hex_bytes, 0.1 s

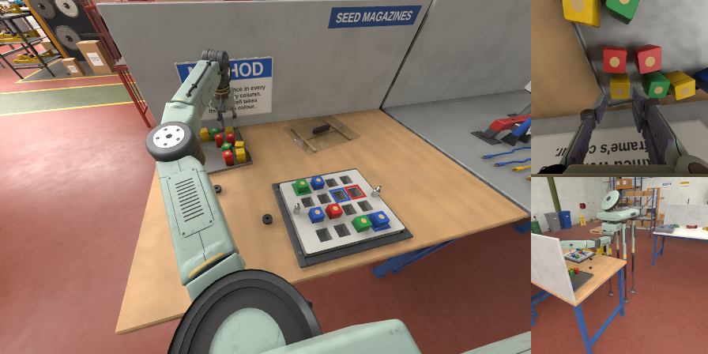R -164 410 704, -2 98 21, -100 -1 -9, 41. Base. Camera 498, 0 74 68, 100 0 0

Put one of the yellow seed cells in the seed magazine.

82180087C7FE7FF7F9A7D800800800
